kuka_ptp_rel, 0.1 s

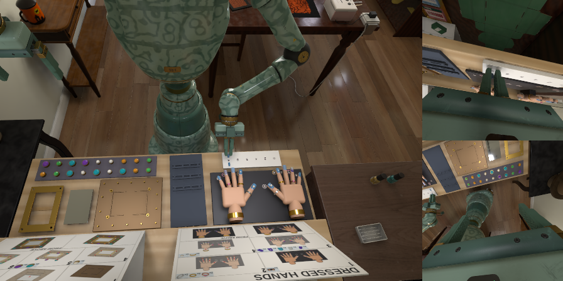R joints 123 62 -98 114 -113 129 -173, 369 -295 1253, -6 1 -100, 1 -100 -1, 110. L joints 20 46 -77 107 -2 -69 110, 371 208 808, 70 -1 -71, 1 100 0, 8. Torso joints 434. Base. Camera 778 71 1682, -47 7 -88, 5 100 5

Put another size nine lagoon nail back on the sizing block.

R: PTP_REL {A1 0.07, A2 -0.01, A3 0.00, A4 -0.02, A5 0.00, A6 0.07, A7 -0.04}
L: PTP_REL {A1 -0.03, A2 -0.21, A3 0.14, A4 -0.30, A5 -0.05, A6 0.17, A7 -0.15}
L: GRIP(7.7)
